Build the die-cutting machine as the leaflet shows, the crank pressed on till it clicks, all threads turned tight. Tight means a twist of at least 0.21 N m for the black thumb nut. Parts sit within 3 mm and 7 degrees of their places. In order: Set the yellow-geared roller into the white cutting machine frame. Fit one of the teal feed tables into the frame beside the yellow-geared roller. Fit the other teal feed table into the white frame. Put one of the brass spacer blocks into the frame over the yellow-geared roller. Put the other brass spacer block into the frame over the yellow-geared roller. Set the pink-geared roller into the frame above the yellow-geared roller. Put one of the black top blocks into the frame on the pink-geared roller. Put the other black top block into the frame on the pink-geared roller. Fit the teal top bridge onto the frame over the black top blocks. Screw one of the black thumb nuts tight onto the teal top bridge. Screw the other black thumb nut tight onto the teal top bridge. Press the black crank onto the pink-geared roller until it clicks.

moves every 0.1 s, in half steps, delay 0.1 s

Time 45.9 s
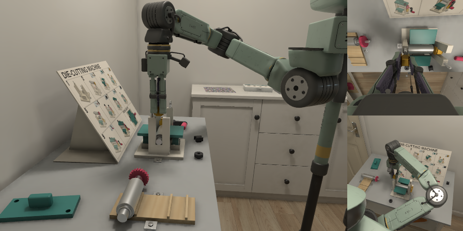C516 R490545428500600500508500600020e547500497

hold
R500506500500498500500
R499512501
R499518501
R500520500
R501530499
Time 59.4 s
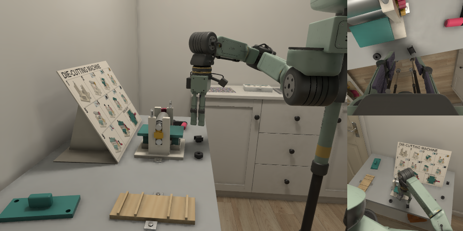C516 R523564457500600500516500599051e591518516

R503532521501438499497
R502526515500452500500
R502522510501470501500
R500524506501486501500
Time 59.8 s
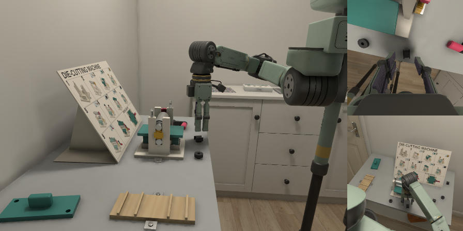C516 R524570460500600500479500598048e593525516

R500520503
R501512501
R500506500
hold
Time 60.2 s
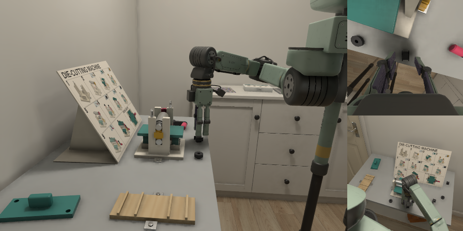C516 R524573461500600500477500597048e594527516

hold
hold
R499512501
R499524501500500500464
R499524501
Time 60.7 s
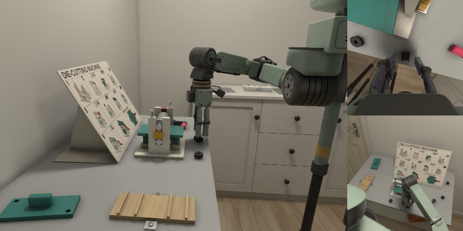C516 R524575461500600500478500597048e594529516

R499516501
hold
R500502500
hold
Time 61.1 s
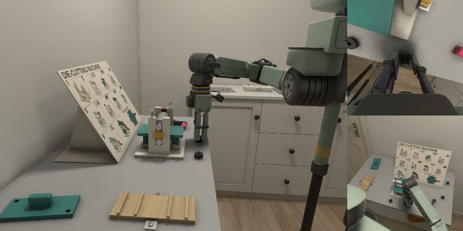C516 R524578461500600500478500597022e594530516

hold
hold
hold
R500478500
